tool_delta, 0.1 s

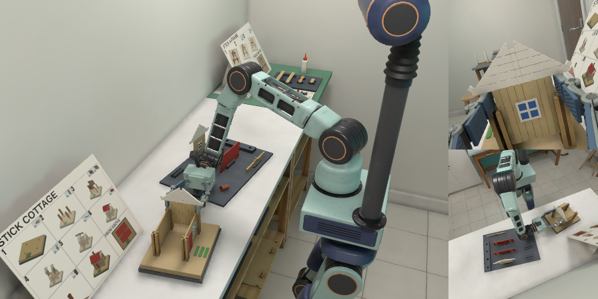R -126 893 1125, -28 -3 -96, -96 0 28, 87. Base. Camera 1023, 0 53 85, 100 0 0

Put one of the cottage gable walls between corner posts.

R501500508500501500514 B500500500
